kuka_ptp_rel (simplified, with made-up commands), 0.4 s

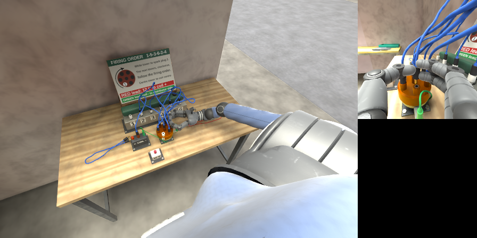R joints -8 57 -14 92 -30 49 123, 630 -387 150, 43 90 -1, 90 -43 -5, 3, tips 0 -15 159, 15 6 162, -15 14 161. Torso joints 938. Base. Head -38 50. Camera 114 -58 899, 50 -40 -77, -62 -78 0

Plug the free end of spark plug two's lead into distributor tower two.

PTP_REL {A1 -0.01, A2 0.01, A3 -0.32, A4 -0.18, A5 0.41, A6 0.35, A7 -1.23}
GRIP(0.0)
